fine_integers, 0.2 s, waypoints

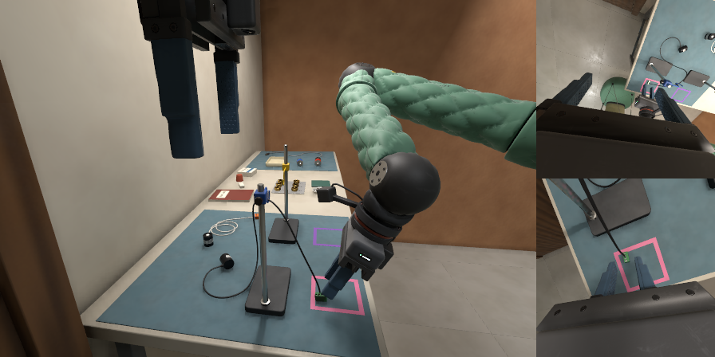R 604 -109 44, 42 -9 -90, -21 -98 0, 32. L 738 44 328, 0 0 -100, 0 -100 0, 110. Base. Camera 662 279 357, 11 -95 -31, -99 -11 -3
60355,-10922,4415,30013,-3161,6833,3196,73835,4404,32790,-31391,-7,31,11000,0,0,0

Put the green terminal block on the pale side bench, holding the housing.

61171,-10978,2772,29972,-3392,6812,2896,73807,4386,32786,-31401,-5,17,11000,-43,-19,7
